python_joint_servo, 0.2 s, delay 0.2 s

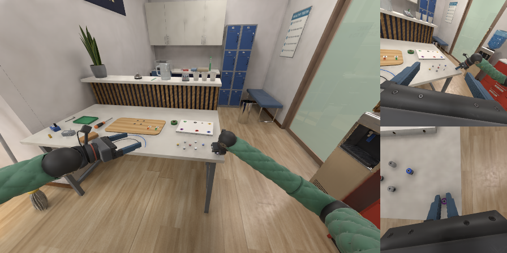R joints 36 43 -41 119 -145 91 48, 749 -226 820, 50 1 -87, 2 -100 0, 14. L joints 28 79 -34 144 34 -19 -130, 591 216 1063, 69 -70 -16, -70 -71 7, 110. Torso joints 613. Camera 149 -4 1395, 85 -6 -53, -7 -100 0
right.servo_j([0.627, 0.749, -0.722, 2.082, -2.523, 1.593, 0.842])
right.gripper.move(0.014)
left.servo_j([0.480, 1.386, -0.589, 2.515, 0.598, -0.335, -2.271])
left.gripper.move(0.110)
torso.move(0.613)

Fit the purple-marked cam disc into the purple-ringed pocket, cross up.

right.servo_j([0.644, 0.746, -0.716, 2.089, -2.509, 1.615, 0.842])
right.gripper.move(0.000)
